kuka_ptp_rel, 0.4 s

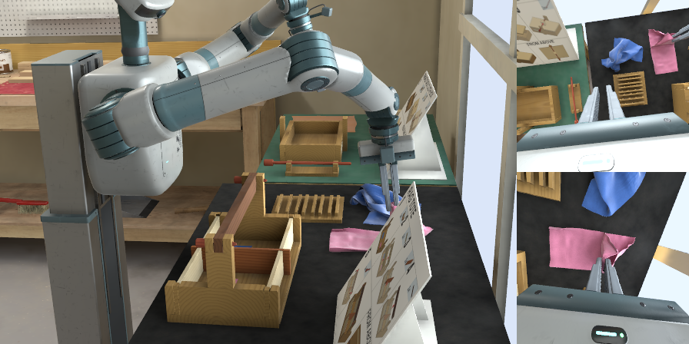R joints 111 3 -124 83 -70 60 -21, 659 40 922, 13 0 -99, 99 4 13, 8. L joints 113 75 -78 128 102 -103 -125, 463 402 1143, 31 -1 -95, 2 -100 1, 18. Torso joints 670. Base. Camera 597 -1639 1559, -15 94 -31, 99 15 -3

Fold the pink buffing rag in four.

R: PTP_REL {A1 -6.36, A2 -2.00, A3 2.00, A4 -14.04, A5 4.70, A6 6.17, A7 -11.34}
R: GRIP(4.5)
L: PTP_REL {A1 -0.05, A2 -0.05, A3 -0.04, A4 -0.10, A5 -0.05, A6 0.02, A7 -0.05}
